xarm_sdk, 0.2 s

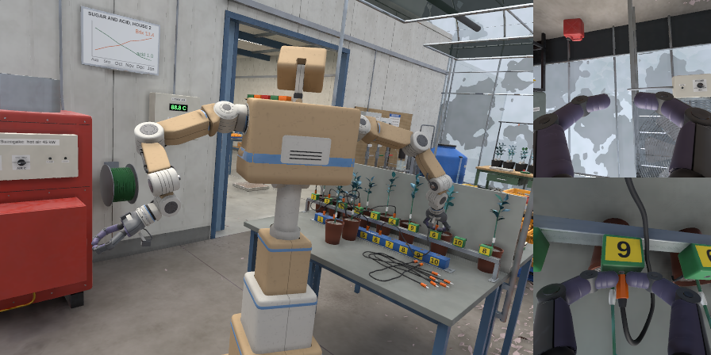R 10 -790 136, 35 -49 -80, 85 53 4, 6, tips 0 -12 129, 0 11 130. L -277 680 211, -18 84 -51, -98 -21 0, 25, tips 0 21 130, 0 -20 131. Base. Camera -1285 517 625, 94 -30 -18, -29 -95 9
right.set_servo_cartesian([9.8, -789.7, 135.7, 177.1, 37.0, 120.4])
right.set_gripper_position(38)
right.move_thumb(0.0, -11.5, 128.6)
right.move_index(0.0, 10.7, 130.0)
left.set_servo_cartesian([-276.7, 680.2, 210.8, 179.7, 59.6, -78.0])
left.set_gripper_position(167)
left.move_thumb(0.0, 21.0, 130.4)
left.move_index(0.0, -20.4, 130.6)
base.move(0.0, 0.0, 0.0)

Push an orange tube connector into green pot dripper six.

right.set_servo_cartesian([9.9, -789.9, 136.7, 176.7, 37.7, 120.2])
right.set_gripper_position(62)
right.move_thumb(0.0, -14.5, 127.6)
right.move_index(0.0, 13.7, 130.0)
left.set_servo_cartesian([-276.5, 679.8, 211.6, 179.8, 59.6, -78.0])
left.set_gripper_position(166)
left.move_thumb(0.0, 21.1, 130.6)
left.move_index(0.0, -21.1, 130.5)
base.move(-0.1, -0.1, 0.0)
